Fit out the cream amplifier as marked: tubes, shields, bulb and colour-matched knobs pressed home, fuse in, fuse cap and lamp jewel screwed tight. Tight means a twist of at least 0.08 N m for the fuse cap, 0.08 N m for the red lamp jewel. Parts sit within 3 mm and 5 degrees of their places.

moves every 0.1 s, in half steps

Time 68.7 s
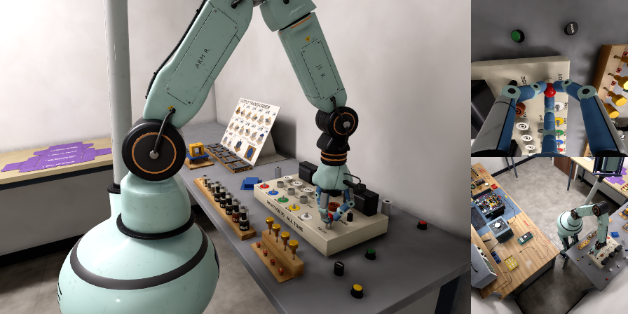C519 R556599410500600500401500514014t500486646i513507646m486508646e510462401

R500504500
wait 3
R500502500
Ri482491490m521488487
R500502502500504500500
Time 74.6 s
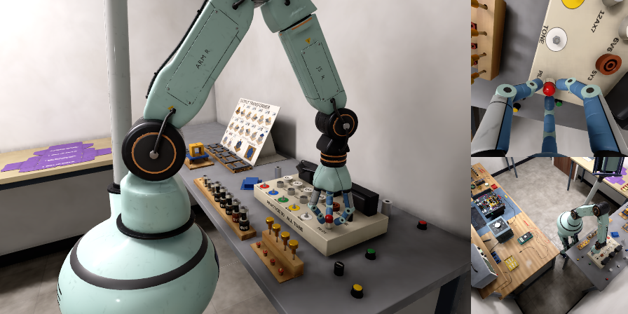C519 R556600410500600500593500537026t500479647i518511646m482510646e510463401

R500500500500390500500
R500498500500388500500
R500498500500388500500
R500500500500388500500
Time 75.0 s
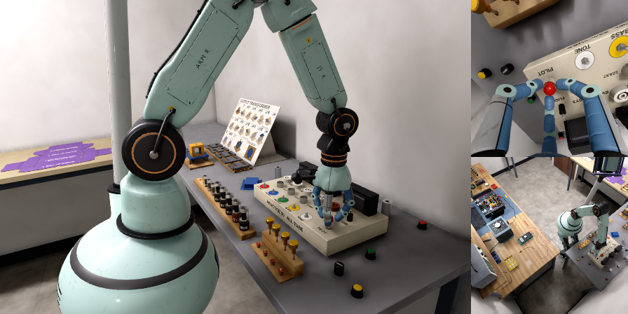C519 R556600410500600500536500593026t500479647i518511646m482510646e510463401

R500500500500386500500
R500500500500388500500
R500500500500388500500
R500500500500390500500
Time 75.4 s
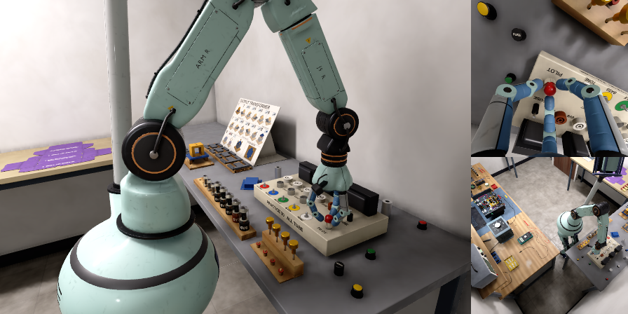C519 R556600410500600500454500589026t500479647i518511646m482510646e510463401

R500500500500388500500
R500500500500388500500
R500500500500394500500
R500500500500412500500
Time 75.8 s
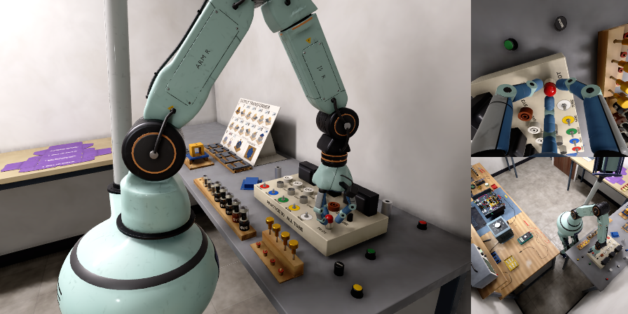C519 R556600410500600500404500526026t500479647i518511646m482510646e510463401

R500500500500436500500
R500500500500466500500
hold
hold
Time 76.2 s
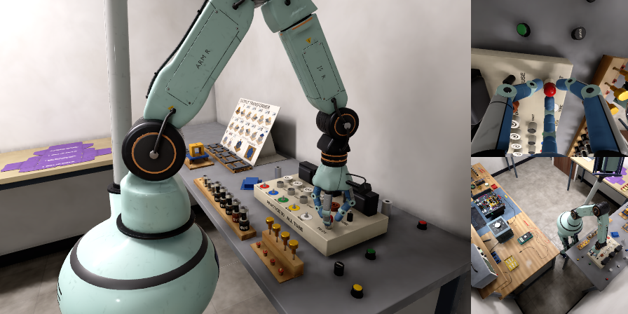C519 R556600410500600500400500496026t500479647i518511646m482510646e510463401

Rt500506500i496498500m504498500
hold
R500498500t500506500i496497500m504498500
Rt500506500i496497500m504498500
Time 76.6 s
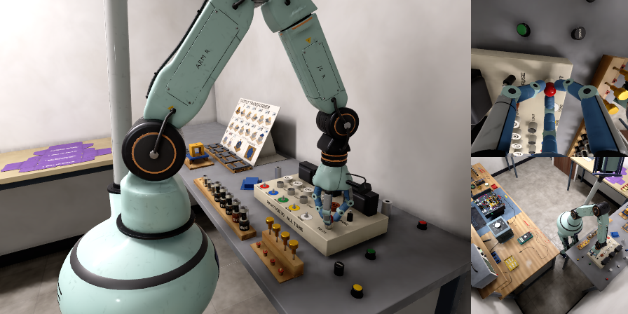C519 R556599410500600500400500497018t500484647i515509647m485509647e510463401

Rt500504498i496497498m504498498
Rt500509494i488493493m512493493
Rt500515491i482490488m518489488
Rt500516491i481489487m519489487
Ri481490488m519489488
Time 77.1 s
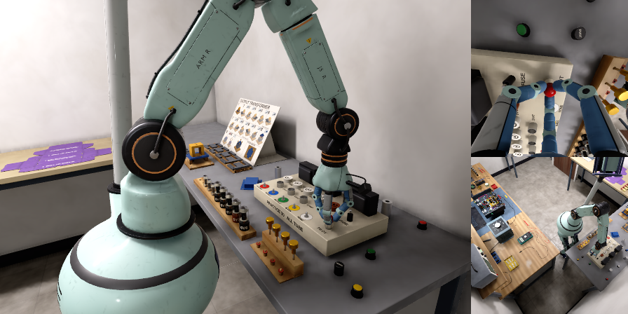C519 R556600410500600500400500497014t500486646i513507646m486508646e510463401

hold
R500498500500504500500
R500498500500528500500i481491489
R498498500500558500500
R498498500500584500500
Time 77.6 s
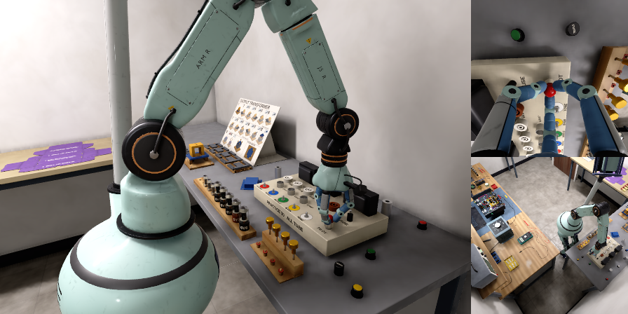C519 R556600410500600500402500518014t500486646i513507646m486508646e510463401

R500498500500602500500
R500498500500610500500
R500498502500612500500
R500498502500614500500
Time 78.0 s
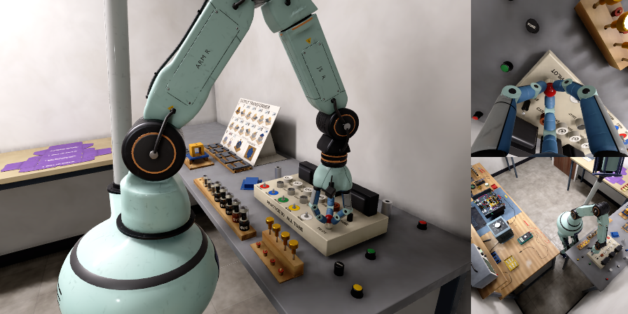C519 R556600410500600500444500583014t500486646i514507646m487508646e510463401

R500498502500612500500
R500498502500612498500i480492488m518488488
R502498501500612498500
R502498501500610500500
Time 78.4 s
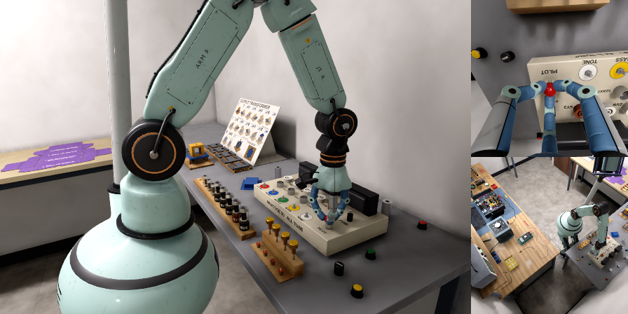C519 R555600410500600500525500597014t500486646i514507646m486508646e510463401

R502498501500610500500
R502498501500612500500
R502498500500612500500
R504498499500610498500i480493488
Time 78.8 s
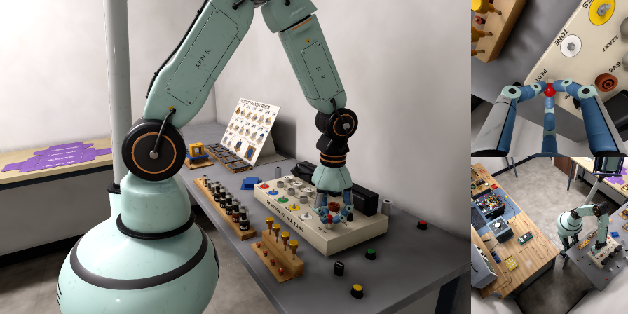C519 R555600410500600500588500547014t500486646i513507646m486508646e510463401

R504498499500612498500
R504498499500612498500
R504498499500614500500
R503498497500610500500
